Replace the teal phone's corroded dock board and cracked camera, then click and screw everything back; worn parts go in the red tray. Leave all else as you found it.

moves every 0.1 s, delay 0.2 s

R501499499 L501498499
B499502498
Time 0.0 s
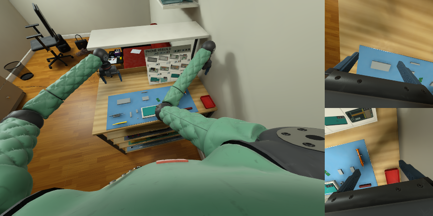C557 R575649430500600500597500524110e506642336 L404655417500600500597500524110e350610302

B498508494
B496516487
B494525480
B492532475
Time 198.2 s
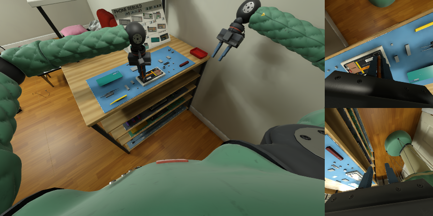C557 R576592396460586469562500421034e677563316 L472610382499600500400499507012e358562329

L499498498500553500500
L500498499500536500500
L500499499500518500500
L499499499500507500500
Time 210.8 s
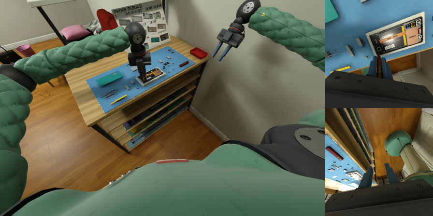C557 R576592396460586469562500421034e677563316 L472610382500600500600500501012e359572329

L499498499500555499500
L499498499500556499500e502495502
L499498499500554500500
L500498499500554500500
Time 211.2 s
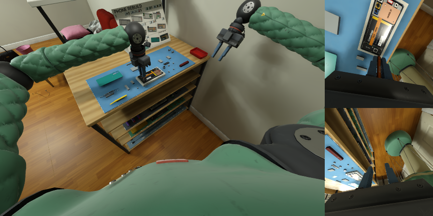C557 R576592396460586469562500421034e677563316 L472610382500600499567499426012e358570329

L500499499500555500500e503496503
L499499499500555500500
L499498499500555500500
L499499499500555499500e502496502
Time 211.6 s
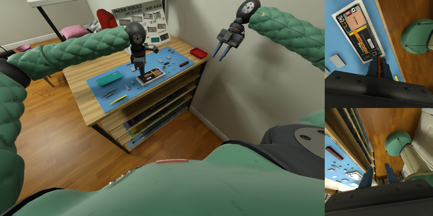C557 R576592396460586469562500421034e677563316 L472610382499600499492499400012e358567329

L500499499500555499500
L500498499501555500500
L500498499501554500500
L499498499500554500500
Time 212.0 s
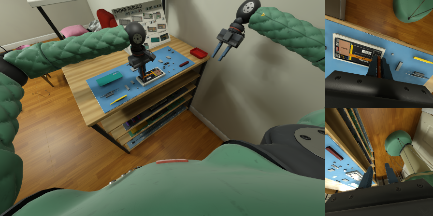C557 R576592396460586469562500421034e677563316 L472610383500600499421499439012e358564329

L499499499500555500500e502496502
L499499499500555499500
L500498498500555499500
L500499498500556500500
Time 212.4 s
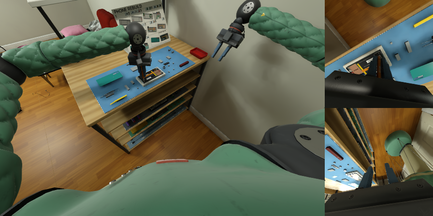C557 R576592396460586469562500421034e677563316 L472610383499600500401499516012e358563329

L500498499500551500500e503496503
L499498499500535500500
L499498499500518500500
L499499499500507500500
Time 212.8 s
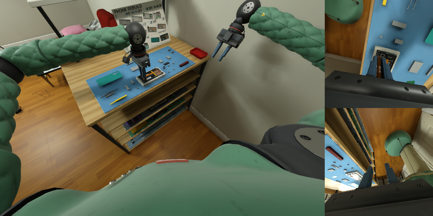C557 R576592396460586469562500421034e677563316 L472610383500600500441500581012e358561329

hold
hold
hold
L500500498500499500500
L500501498500494500500
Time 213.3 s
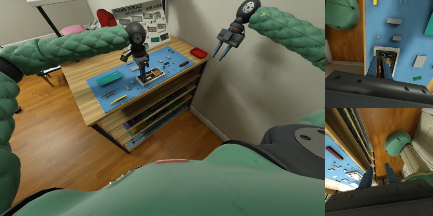C557 R576592396460586469562500421034e677563316 L472610383500600500450500586012e358560329

L500501499500475500500
L499501499500456500500
L499501499501447499500
L499501499501444500500e502507501
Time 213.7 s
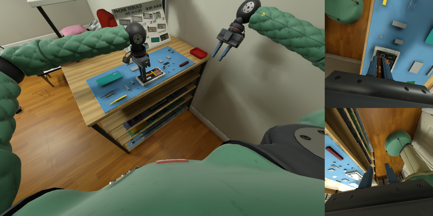C557 R576592396460586469562500421034e677563316 L472611383499600500430500571012e358561330

L499501499500445500500
L499501499500444500500
L499501499500445500500e504507502
L499501499500444500500
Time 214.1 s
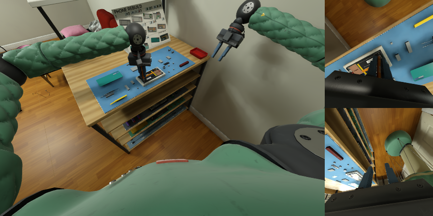C557 R576592396460586469562500421034e677563316 L472611383500600500400500497012e358563329

L499501499500444500500
L499501499500444500500e503505502
L499501498500445500500
L499501498500443501500
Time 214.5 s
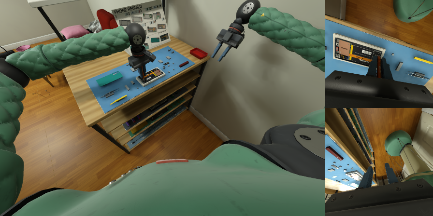C557 R576592396460586469562500421034e677563316 L472611383500600500434500425012e358566329

L499501498500445501500
L499501498500444500500
L499501498500444500500
L499501498500445500500e504506502
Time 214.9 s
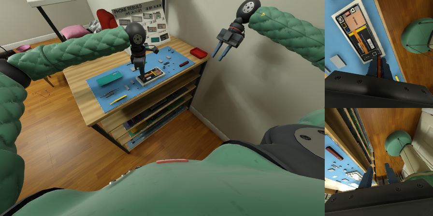C557 R576592396460586469562500421034e677563316 L472611382499600500512500401012e358567329

L500501499500445500500
L500501499500445500500
L500501499500444500500
L500501499500443500500e503509501
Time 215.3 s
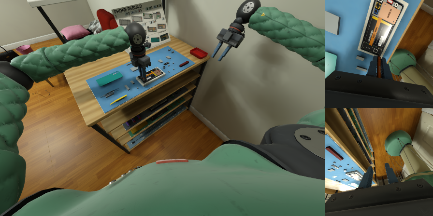C557 R576592396460586469562500421034e677563316 L472611382499600500580501440012e358570329

L500501499500445500500
L500501499500445500500
L500501499501444500500
L500501499501445500500e502509500
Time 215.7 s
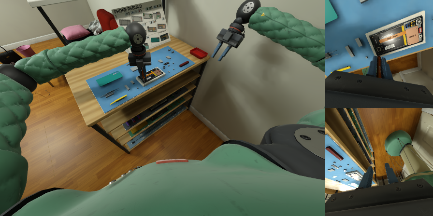C557 R576592396460586469562500421034e677563316 L472611382499600499598501520012e359573329

L499501499501445499500
L499501499500444500500
L500501499500444500500
L500501499500447500500
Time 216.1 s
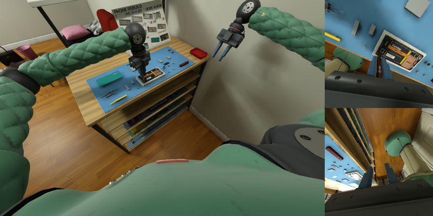C557 R576592396460586469562500421034e677563317 L472611383500600500552500586012e360576329

L500501499501460500500e504508501
L499501499501477500500
L499501499500489500500
L499501499500496500500
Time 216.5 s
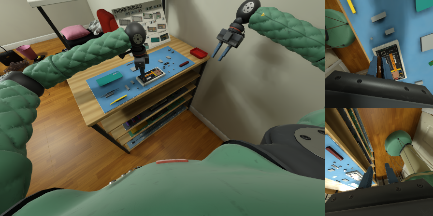C557 R576592396460586469562500421034e677563316 L472611383500600500488500599012e361580329

hold
hold
L499499499500504500500
L499497499500511500500
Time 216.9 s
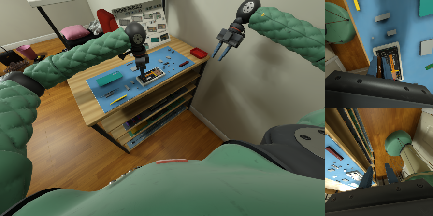C557 R576592396460586469562500421034e677563317 L472611383500600500482500598012e361580329

L499497499500528500500
L500498498500545499500
L500498498500553499500e500492502
L499498498500555500500
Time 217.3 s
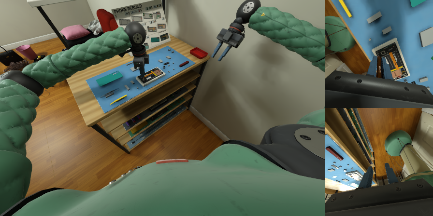C557 R576592396460586469562500421034e677563316 L472610383500600500512500599012e361579329

L499498499500555500500
L499499499500555500500
L499499499500554500500e500492502
L499499498500554499500
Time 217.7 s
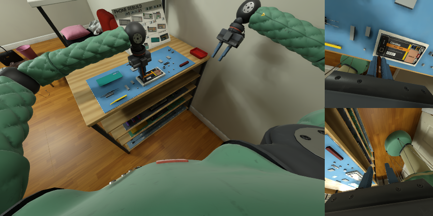C557 R576592396460586469562500421034e677563316 L472610382500600499582501558012e360576329

L499498498500555499500
L500498499500555500500
L500498499500555500500
L499499499500555500500e502492503
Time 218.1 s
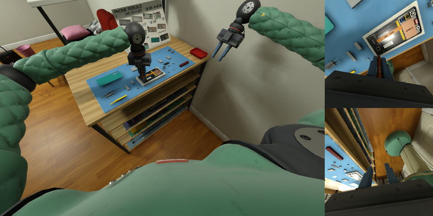C557 R576592396460586469562500421034e677563316 L472610382500600500598500480012e359573329

L499499499500555500500
L499498499500555500500
L499499499500555500500
L499498499500555500500
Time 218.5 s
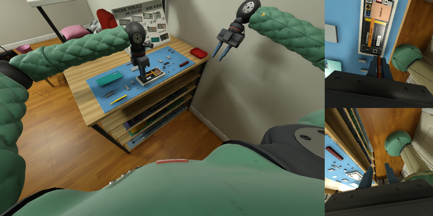C557 R576592396460586469562500421034e677563316 L472610382499600499552500414012e358569329

L500498499500554500500e501495502
L500499499500555499500
L499498499500556499500
L499498499500555500500
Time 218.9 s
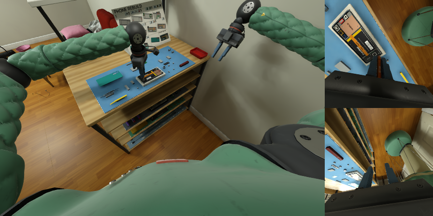C557 R576592396460586469562500421034e677563316 L472610382499600500472499404012e358567329

L499498499500555500500e503495503
L500499499500556500500
L500499499500555499500
L500498499500554499500e502496502
